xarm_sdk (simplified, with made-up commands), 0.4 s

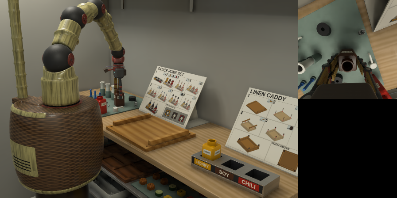R 700 236 78, 0 0 -100, -60 -80 0, 58. Base. Camera -926 -1148 664, 78 56 -28, 58 -82 0
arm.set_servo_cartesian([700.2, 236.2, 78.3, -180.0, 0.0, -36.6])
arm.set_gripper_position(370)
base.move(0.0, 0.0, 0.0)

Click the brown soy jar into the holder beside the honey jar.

arm.set_servo_cartesian([700.1, 236.1, 79.3, -180.0, 0.0, -36.6])
arm.set_gripper_position(308)
